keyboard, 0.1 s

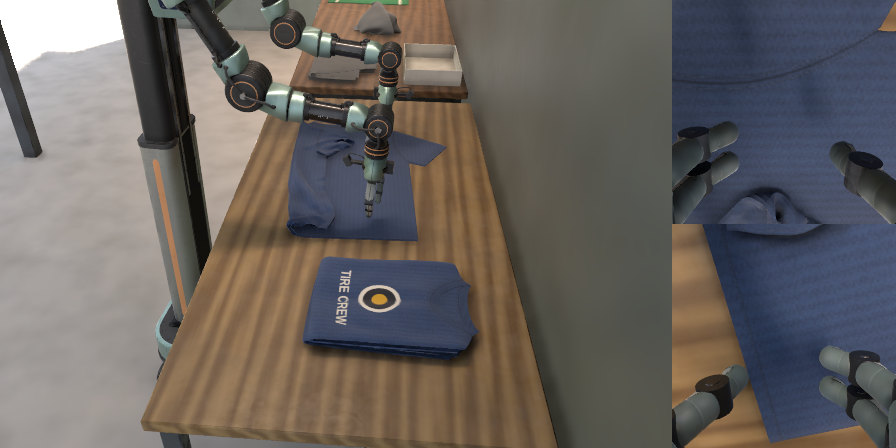R 96 842 1275, -4 100 2, 23 -1 97, 49, tips 0 -33 146, 12 32 146, -12 32 147. L 159 841 1725, -3 100 1, -11 0 -99, 62, tips 0 40 145, 12 -39 147, -12 -39 147. Base. Camera 924, 0 58 82, 100 0 0

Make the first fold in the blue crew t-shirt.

R> d2 s1 e3 z3 index 0 1 0 L> d4 r1 s1 e1 l1 thumb 0 1 0
